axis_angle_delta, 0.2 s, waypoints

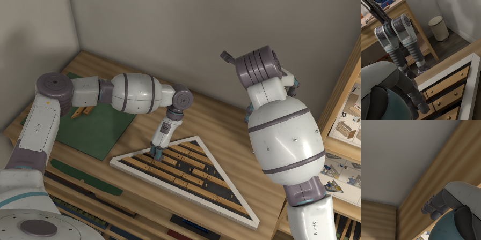R 716 60 568, 0 0 -100, 100 0 0, 119, tips 21 -14 152, 30 130 154, 6 130 155. L 598 388 75, 3 3 -100, 89 45 4, 25, tips 21 -36 153, 34 -81 155, 10 -81 155. Base. Camera 54 -342 1391, 41 48 -78, 78 -62 3

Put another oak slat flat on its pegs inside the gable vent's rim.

right position: 0.0 0.1 0.0
left position: 0.1 2.2 0.7; rotation: 0.00 0.00 1.00 9.2; gripper: 2.5; thumb: 0.0 0.0 0.0; index: 0.0 0.0 0.0
